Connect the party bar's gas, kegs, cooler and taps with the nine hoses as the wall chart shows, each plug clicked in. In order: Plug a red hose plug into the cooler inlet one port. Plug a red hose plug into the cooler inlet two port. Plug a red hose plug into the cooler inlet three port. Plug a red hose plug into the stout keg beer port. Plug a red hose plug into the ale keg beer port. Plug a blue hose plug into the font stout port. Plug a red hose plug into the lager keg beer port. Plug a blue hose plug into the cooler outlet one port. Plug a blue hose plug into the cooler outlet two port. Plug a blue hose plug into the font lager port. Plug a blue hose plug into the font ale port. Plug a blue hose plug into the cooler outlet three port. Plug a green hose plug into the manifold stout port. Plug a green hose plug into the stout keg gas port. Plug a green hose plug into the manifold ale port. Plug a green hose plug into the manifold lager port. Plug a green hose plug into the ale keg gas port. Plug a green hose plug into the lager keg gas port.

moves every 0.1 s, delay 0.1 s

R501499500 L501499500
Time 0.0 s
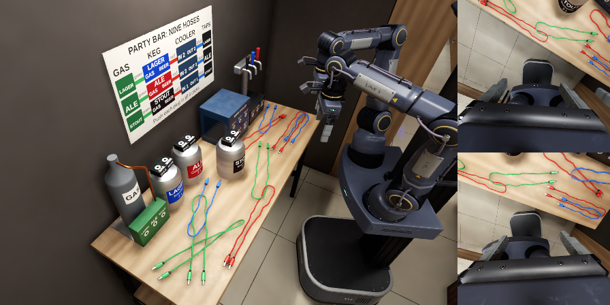C543 R589647488500600500510500599110e659595522 L579640431500600500510500599110e635594378

B502503496
B509511486
B518521471
B526530458
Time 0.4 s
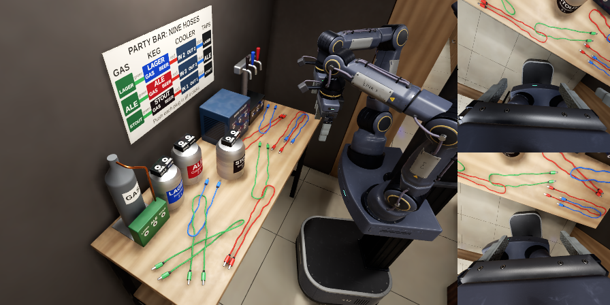C543 R588647489500600500513500599110e659595521 L576640432500600500513500599110e632594378

L498501497 B533538447
B539544439
B541545436
B542546434
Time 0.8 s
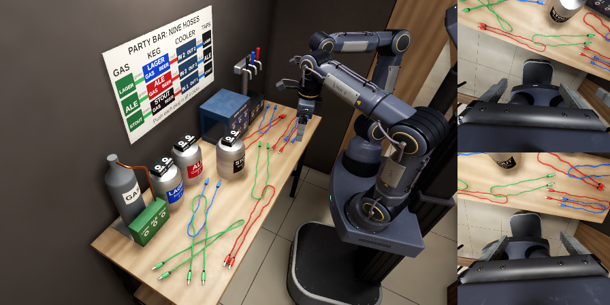C543 R580647486500600500529500596110e655595508 L558640432500600500529500596110e608594371

B539543439
B535540444
B529533453
B521525465
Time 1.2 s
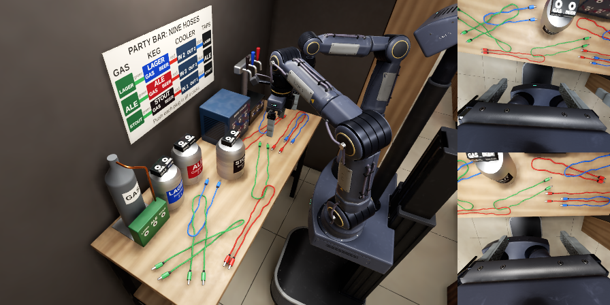C543 R568647486500600500547500588110e647595491 L537640437501600500547500588110e570594368

B513516479
hold
hold
hold
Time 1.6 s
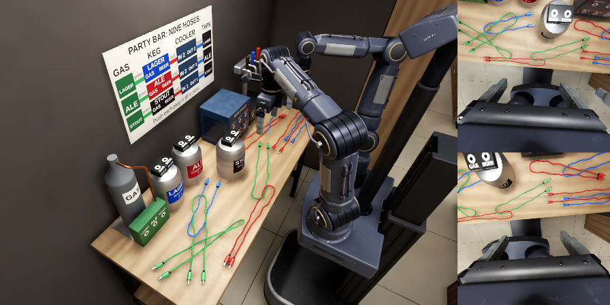C543 R567647487500600500550500587110e645595489 L534640439500600500550500587110e564594368

hold
hold
R500500499
hold
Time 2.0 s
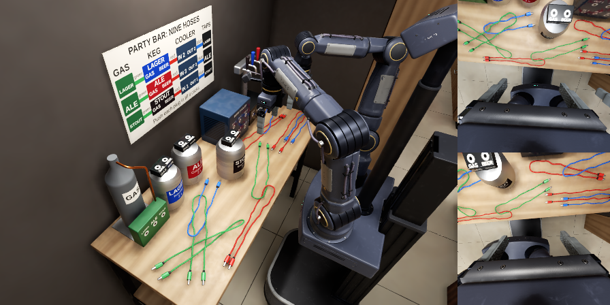C543 R567647487500600500550500587110e645595489 L534640439500600500550500587110e564594368

hold
hold
L500507500500502500460
L500517500500503499460
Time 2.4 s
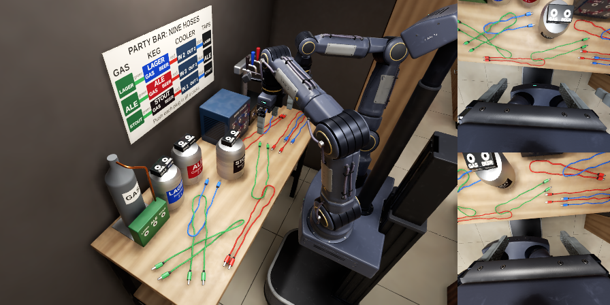C543 R567647487500600500550500587110e645595489 L534641439500600500551500586110e564594368

L500529500501504499460
L500539500501504499500
L499546500501504498460
L498549501501504498460
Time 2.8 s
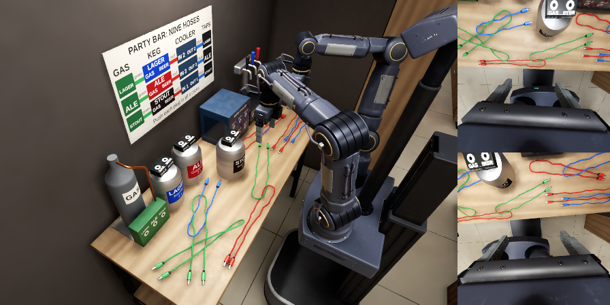C543 R567647487500600500550500587110e645595489 L533657439503600501556498583076e563594368

L498550500501505498460
L498551499501506499469
L497550498501506500500
L497549498501506500500
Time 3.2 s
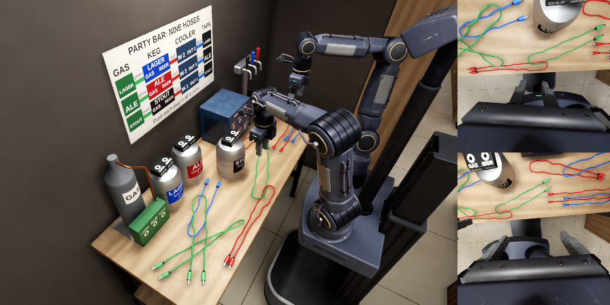C543 R567647487500600500550500587110e645595489 L532677440505600501561496579031e560595370

L496550497500507501500
L496551497500507502500
L497550497500507502500
L497549497500506502500
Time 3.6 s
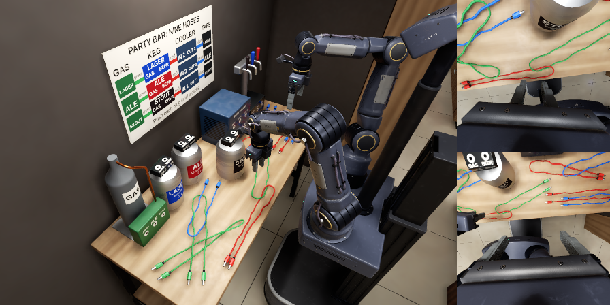C543 R567647487500600500550500587110e645595489 L530699439504600501569497572031e554596377

L498550497500506503500
L498549497500505503500
L499545497500504502500
L500538498500503501500
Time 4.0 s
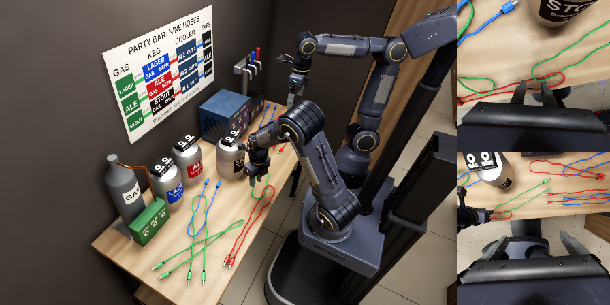C543 R567647487500600500550500587110e645595489 L529722438500600500575500566031e545603391

L501530499
L500519499
L500509499
L501503499
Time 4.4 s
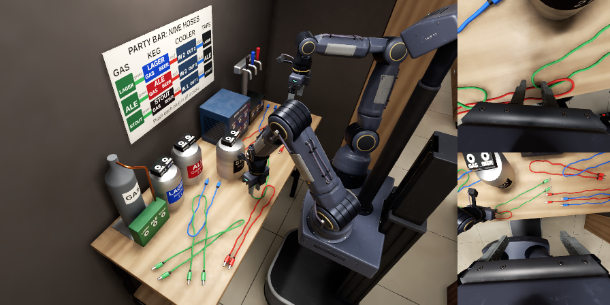C543 R567647487500600500550500587110e645595489 L529732437500600500576500565031e541607398

hold
hold
L500499500
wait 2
L501499499500501500500
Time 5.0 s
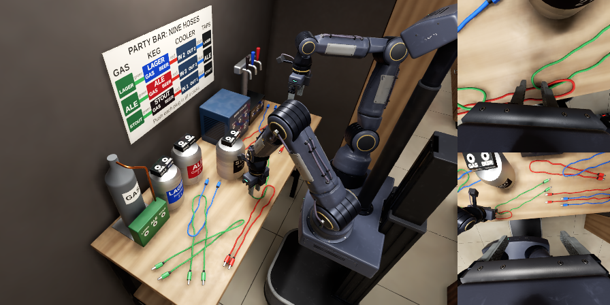C543 R567647487500600500550500587110e645595489 L529732437500600500576500565031e541607398

hold
hold
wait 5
L501501499500496500500
L501504498500493500500
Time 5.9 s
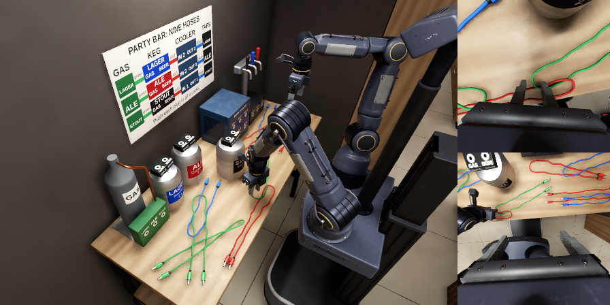C543 R567647487500600500550500587110e645595489 L529732437500600500577500564031e541607398

L501505498500492500500
L501505499501492500500
L501505499501492500500
L501505498500492500500
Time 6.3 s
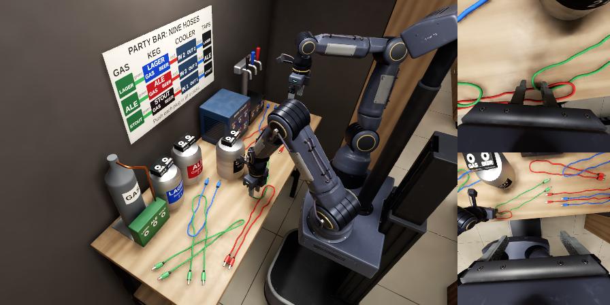C543 R567647487500600500550500587110e645595489 L529734437500600500569500572031e541608400

L501504498500492500500
L501504499500492501500
L501505499
L501505499500498500500
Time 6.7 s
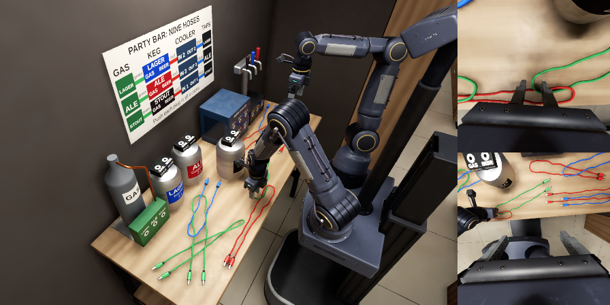C543 R567647487500600500550500587110e645595489 L529736437500600500560500580031e542608403

L500505499
L500505500
L500506500
L501506500
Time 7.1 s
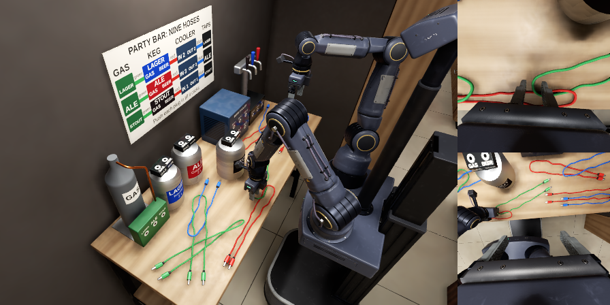C543 R567647487500600500550500587110e645595489 L529739437500600500558500581031e541610405

L501506499
L501505499
L500503499
hold
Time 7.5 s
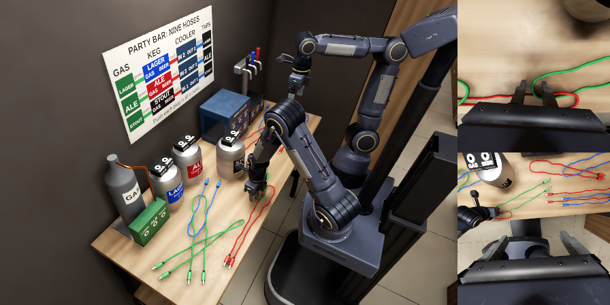C543 R567647487500600500550500587110e645595489 L529741437500600500558500581031e540611407

hold
L501500499500500500469
hold
hold
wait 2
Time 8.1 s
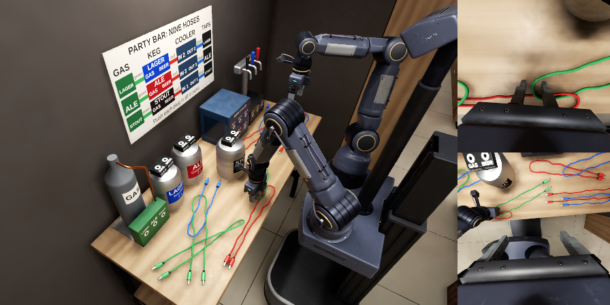C543 R567647487500600500550500587110e645595489 L529742436500600500558500581026e540612407

hold
L500499500
hold
hold
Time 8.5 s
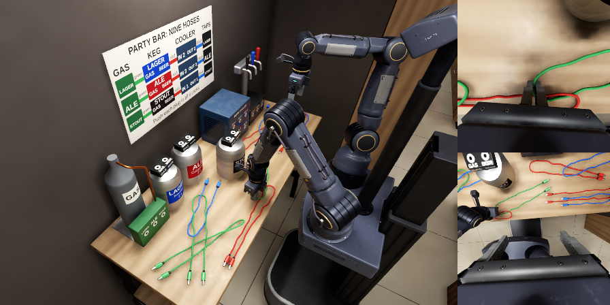C543 R567647487500600500550500587110e645595489 L529742437500600500558500581006e540612407

hold
L497491497
L493481493
L487476488
L482475482
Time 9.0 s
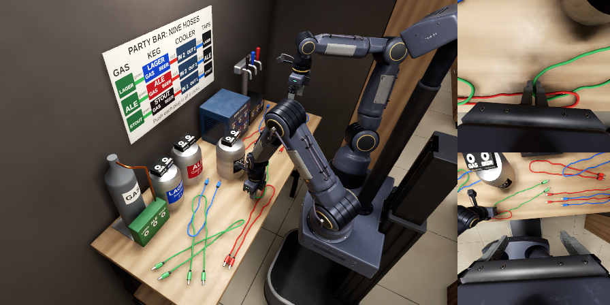C543 R567647487500600500550500587110e645595489 L527737435500600500558500581005e540608400

L478479474
L476486468
L475491464
L475493463
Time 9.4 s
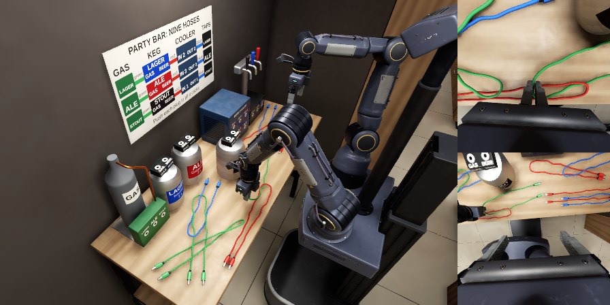C543 R567647487500600500550500587110e645595489 L519730425500600500558500581005e540605389

L476494463
L476495463
L477497463
L476498463
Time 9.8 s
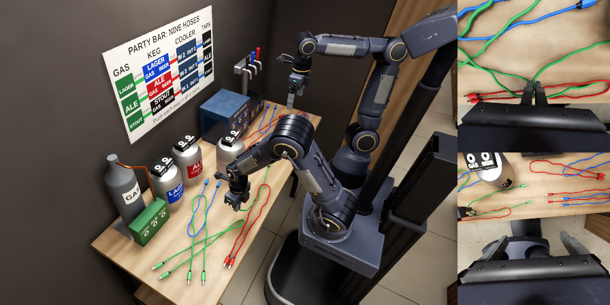C543 R567647487500600500550500587110e645595489 L507727408500600500558500581005e539605374

L476499463
L476500463
L476501464
L475501463
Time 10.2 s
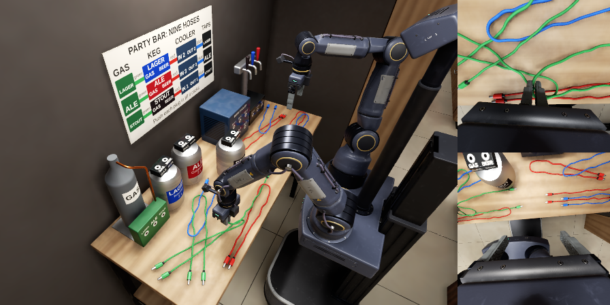C543 R567647487500600500550500587110e645595489 L498727394500600500558500581005e537606368

L476501464
L476502464
L476503463
L477504463
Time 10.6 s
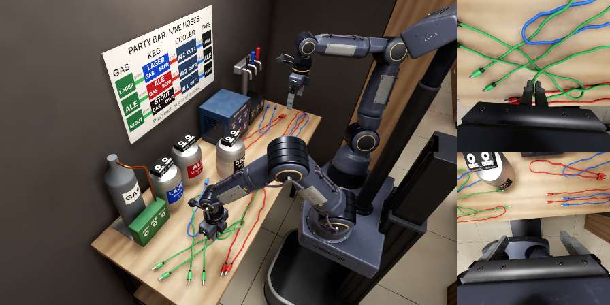C543 R567647487500600500550500587110e645595489 L485728376500600501558500581005e533611360

L477507464
L478511465
L482515472
L487515480
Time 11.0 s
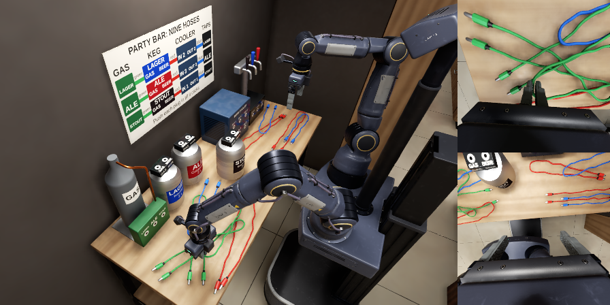C543 R567647486500600500550500587110e645595489 L475732361500600501558499581005e528617355

L492512486
L496507492
L498505495
L498504496
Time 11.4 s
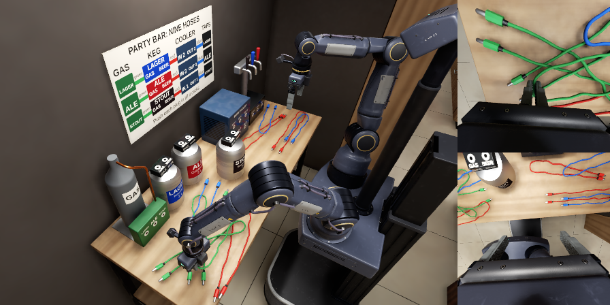C543 R567647486500600500550500587110e645595489 L472737356500600500558500581005e525621354

L498503496
L499503497
L500502498
hold
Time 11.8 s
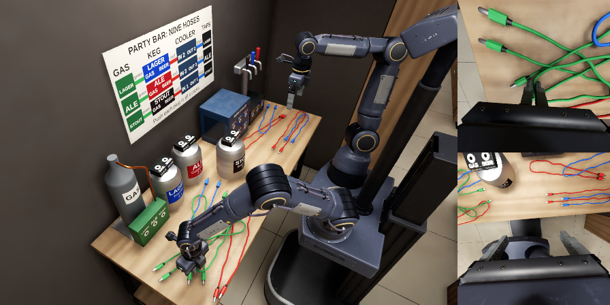C543 R567647487500600500550500587110e645595489 L471739354500600500558500581005e524622353

hold
L501499500
hold
hold
hold
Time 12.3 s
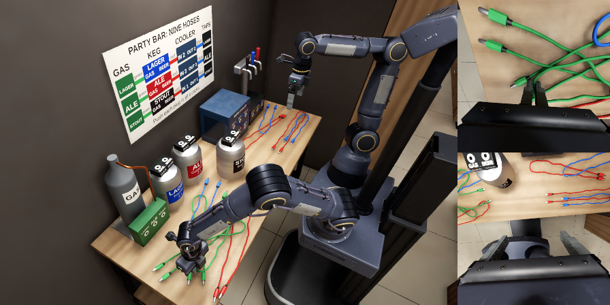C543 R567647487500600500550500587110e645595489 L471739354500600500558500581005e524622353

L501500500500500500526
hold
hold
hold
hold
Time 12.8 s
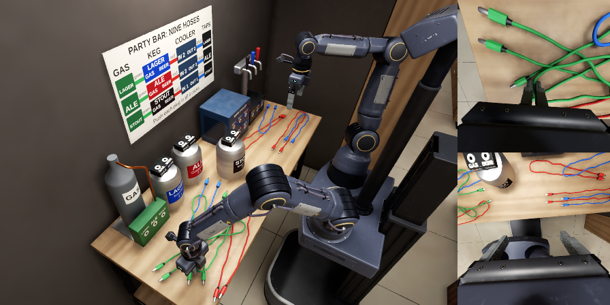C543 R567647487500600500550500587110e645595489 L471739354500600500558500581005e524622353

hold
hold
hold
L501489499
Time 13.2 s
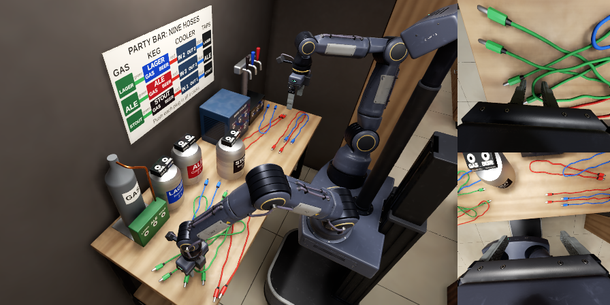C543 R567647487500600500550500587110e645595489 L471739354500600500558500581031e524622353

L500479499
L501471500500499500500
L501469501500497501500
L503471501500492503500
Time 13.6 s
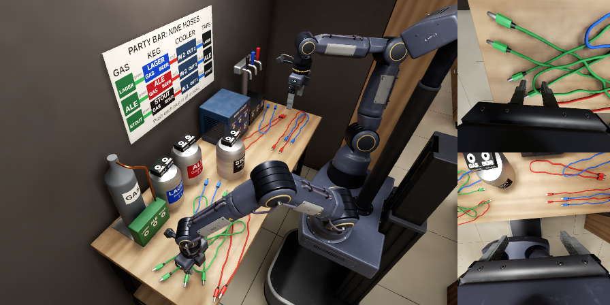C543 R567647486500600500550500587110e645595489 L471730354500600500558500582031e529617353

L505474501500486505500
L508476500499483506500
L510479499498483507500
L512481497497483507500
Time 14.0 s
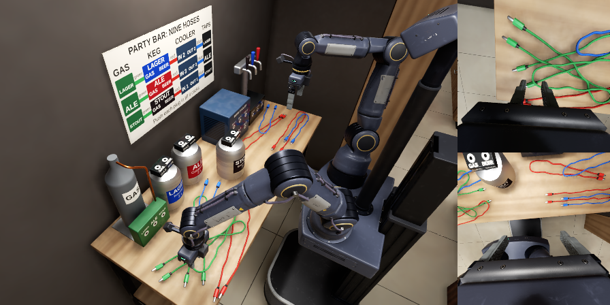C543 R567647486500600500550500587110e645595489 L472721354493600499543504590031e535611354

L513484496496483507500
L514488495496482507500
L515490494497482506500
L515492492497482506500
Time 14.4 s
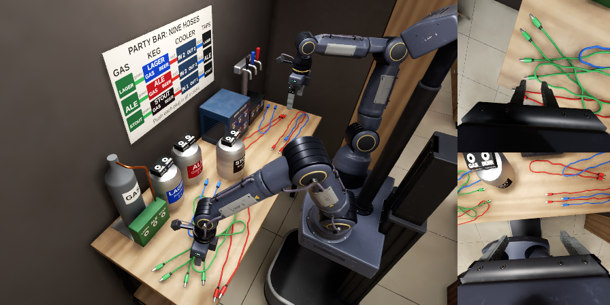C543 R567647487500600500550500587110e645595489 L478714352483598490513513598031e547602357

L515495491497482505500
L515498491498482505500
L515499491498482505500
L515501491499482505500
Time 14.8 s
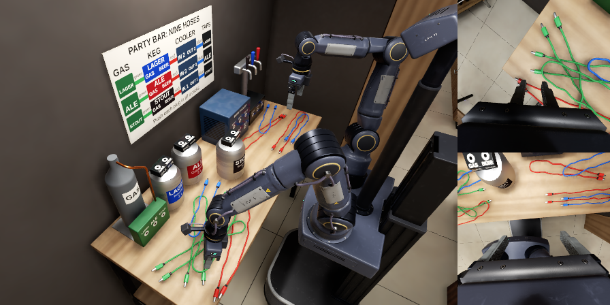C543 R567647487500600500550500587110e645595489 L484712349479596481486516598031e552599359

L514503491500481505500
L514504491500481505500
L513505491501482505500
L512507491502482505500
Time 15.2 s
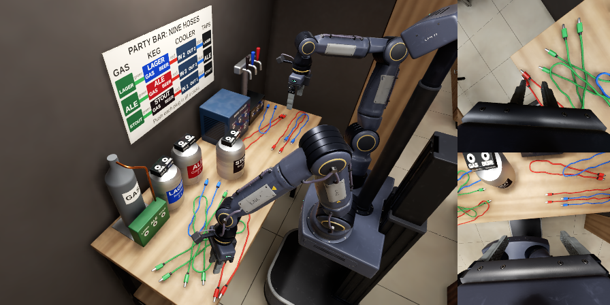C543 R567647487500600500550500587110e645595489 L490713345479595476461515591031e553599360

L512509491502482506500
L511510493501482506500
L510510493501482506500
L509512493501482507500
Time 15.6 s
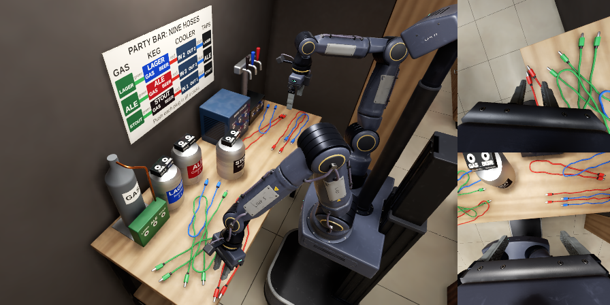C543 R567647487500600500550500587110e645595489 L495718342478593471435508575031e551599363

L508514494500483507500
L506516496499484505500
L504518497499485504500
L503518498499490503500
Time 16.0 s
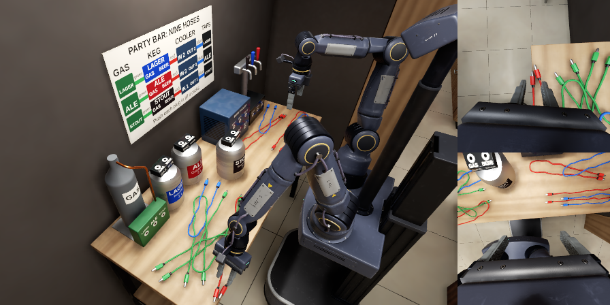C543 R567647487500600500550500587110e645595489 L497724339478591466419502559031e545601371

L502516499
L501510499
L501503499
hold
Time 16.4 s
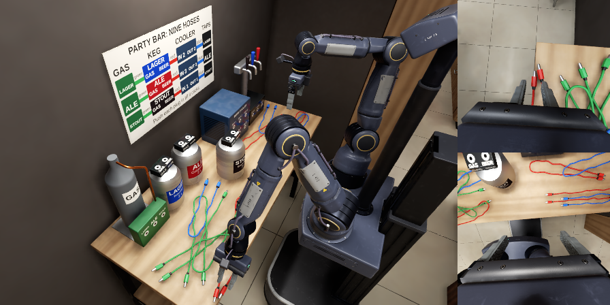C543 R567647487500600500550500587110e645595489 L498731339478591463414500551031e536607381

hold
hold
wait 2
L505505508500499500493
L508510514500498500500
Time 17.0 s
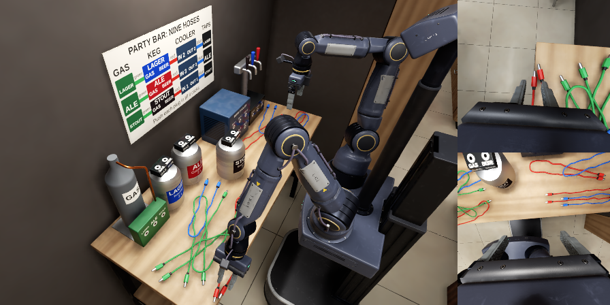C543 R567647487500600500550500587110e645595489 L498731339478591463414500551031e536607383

L507508511
hold
hold
hold
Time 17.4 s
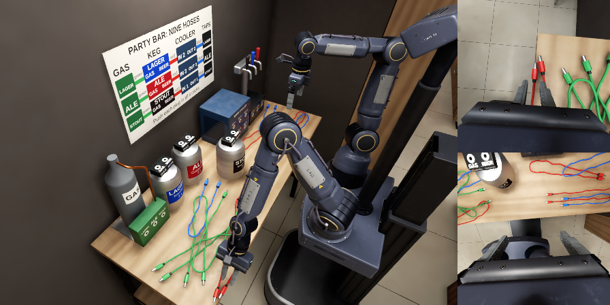C543 R567647487500600500550500587110e645595489 L500734343479591463413500550024e534609388

L502503503
L504506506501499500500
L504507505
L502507502
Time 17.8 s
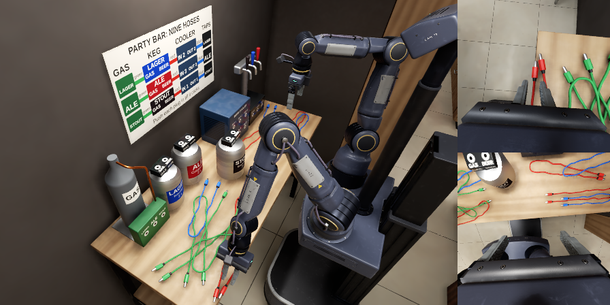C543 R567647487500600500550500587110e645595489 L501735344479591464413500549024e533611391

L501507500
L501506500
L501506500
L501506499
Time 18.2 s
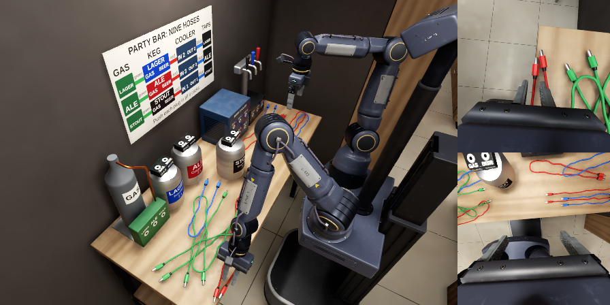C543 R567647487500600500550500587110e645595489 L501738345480591464413500549024e530614393

L499504498
L498502497
L496500496
L496500496
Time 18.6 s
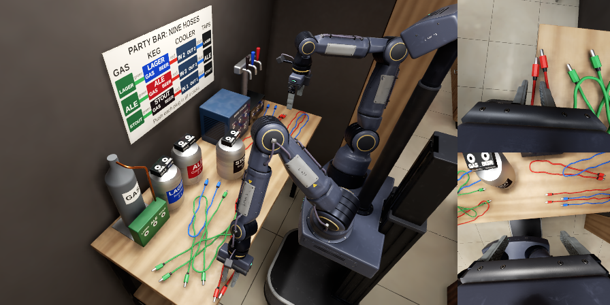C543 R567647487500600500550500587110e645595489 L500740344479591464413500549024e528616393

L497500495
L497499494
L497499494
L497499494
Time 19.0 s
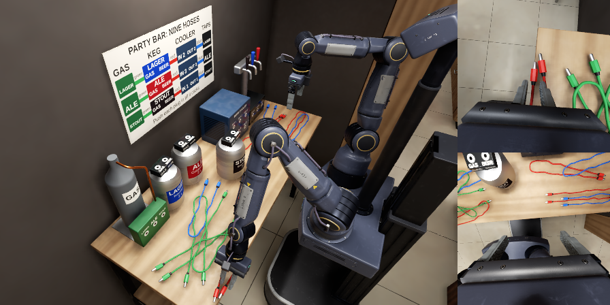C543 R567647487500600500550500587110e645595489 L498740341480591464413500549024e527616390

L497499494
L497499494
hold
hold
